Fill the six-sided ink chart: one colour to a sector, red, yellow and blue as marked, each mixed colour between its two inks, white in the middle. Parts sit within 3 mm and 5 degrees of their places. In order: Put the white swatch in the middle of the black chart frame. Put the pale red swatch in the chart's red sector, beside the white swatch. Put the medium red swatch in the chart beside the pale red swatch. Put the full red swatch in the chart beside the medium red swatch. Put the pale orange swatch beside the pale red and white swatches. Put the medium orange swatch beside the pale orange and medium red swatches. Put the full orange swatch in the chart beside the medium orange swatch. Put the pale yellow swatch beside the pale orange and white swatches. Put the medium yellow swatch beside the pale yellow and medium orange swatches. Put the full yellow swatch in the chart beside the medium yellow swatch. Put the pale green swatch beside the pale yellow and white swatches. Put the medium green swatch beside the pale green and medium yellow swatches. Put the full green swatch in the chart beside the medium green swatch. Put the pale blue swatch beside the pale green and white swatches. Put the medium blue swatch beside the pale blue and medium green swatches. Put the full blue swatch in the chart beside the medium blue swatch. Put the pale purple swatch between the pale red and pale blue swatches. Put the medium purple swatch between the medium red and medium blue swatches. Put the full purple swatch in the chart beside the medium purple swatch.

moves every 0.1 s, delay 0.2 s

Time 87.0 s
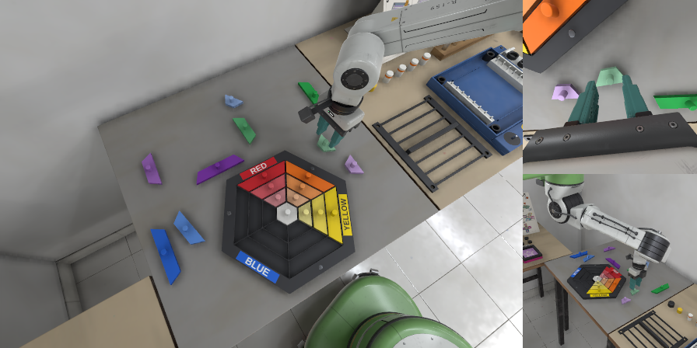C565 R543642340500600500442500582038e611538324 E455566

hold
R500501500
R500508500
R500515500500499500462
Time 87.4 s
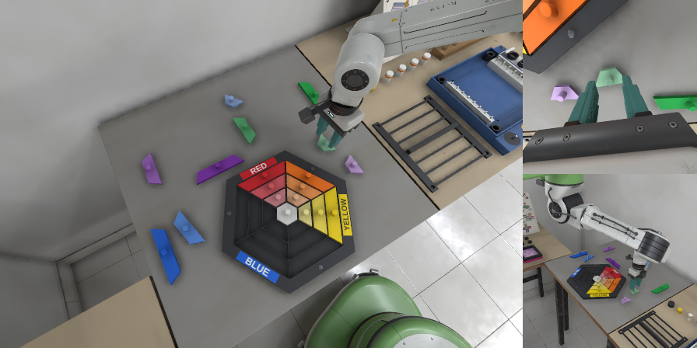C565 R543642339500600500442500581038e611538324 E455566

R500516499
R500512500
R500507499
hold
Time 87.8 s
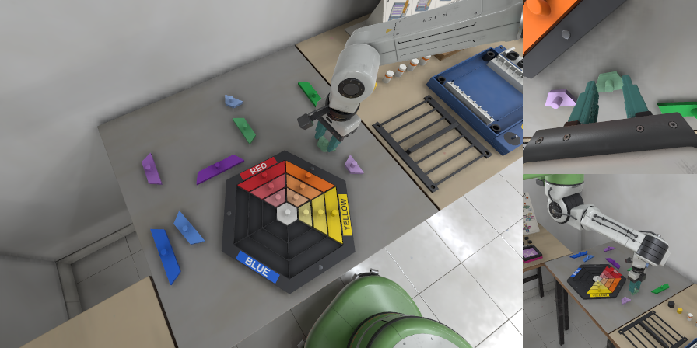C565 R543647339500600500441500581038e610541324 E455566

hold
hold
hold
hold
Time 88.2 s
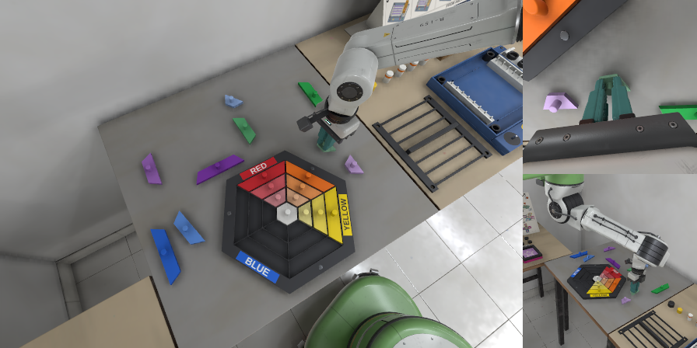C565 R543649339500600500441500581012e609543324 E455566

R500489500
R500479499500501500500
R498472494500506500500
R494472485500513500500
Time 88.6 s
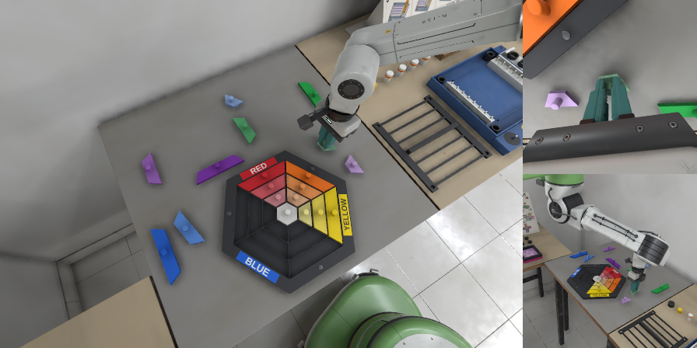C565 R543646339500600500441500581012e610541324 E455566

R488478471500524500500e505500496
R484486459500534500500e506518492
R481494450500541500500e502534490
R479498446500545500500e498545488
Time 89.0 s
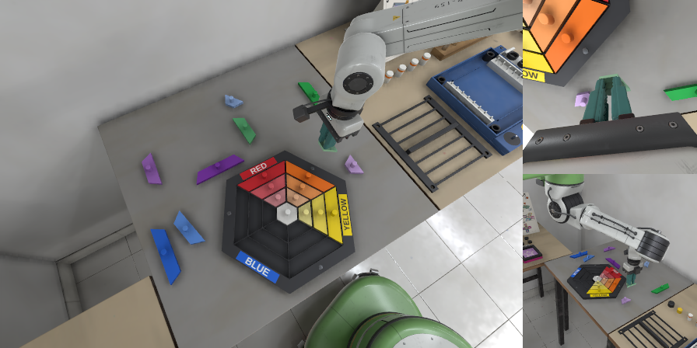C565 R540636330500600500464500593012e612537323 E455566

R478500444500547500500e493551487
R478500444500548500500e487555485
R478501443500549499500e483560481
R479503444500548500500e479562474
